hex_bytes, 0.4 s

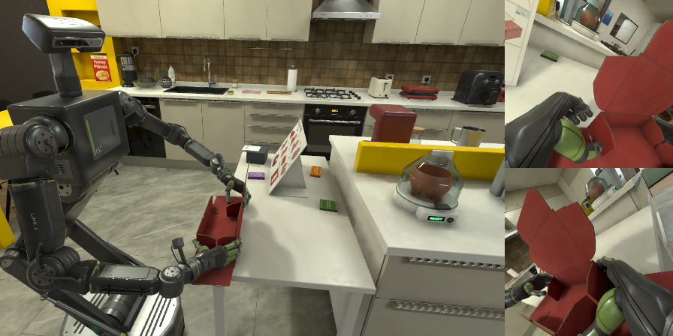R -106 616 715, -2 21 98, 100 -3 3, 96, tips 15 -27 114, 21 122 113, 4 121 117, -12 121 112, -25 116 93. L -54 603 941, -4 45 -89, -100 -1 4, 46, tips 15 -18 124, 21 -78 126, 4 -79 126, -13 -79 122, -27 -78 109. Base. Camera 1394, 1 43 90, 100 -2 0

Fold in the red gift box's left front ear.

8047FD806800800800000800800800800800800800800800800800800800800800731A975BE80963E7FA7A28018398018037E58008007F18018008008008017BC800800800800
